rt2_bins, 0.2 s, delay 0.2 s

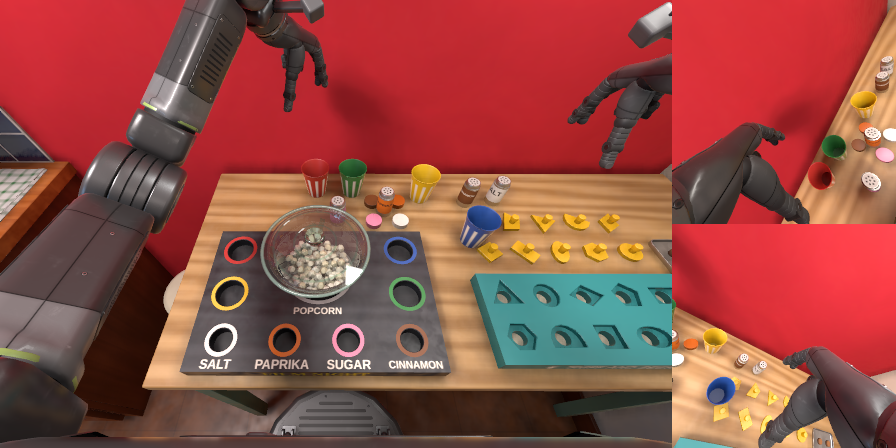R 452 -404 1206, -1 0 -100, 98 -18 -1, 96, tips 15 -12 123, 24 104 125, 6 106 125, -10 40 66, -21 39 60. L 622 58 1191, -1 0 -100, -86 50 1, 96, tips 15 11 123, 24 -105 125, 6 -105 125, -10 -40 66, -21 -39 60. Base. Head 0 52. Camera 68 -2 1472, 62 0 -79, 0 -100 0

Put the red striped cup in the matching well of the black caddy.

0 128 128 128 128 128 128 0 128 128 128 128 128 128 128 128 128 128 128 128 128 128 128 134 128 102 128 128 128 25 128 123 129 128 131 129 128 131 128 128 128 128 128 128 127 128 128 128 128 128
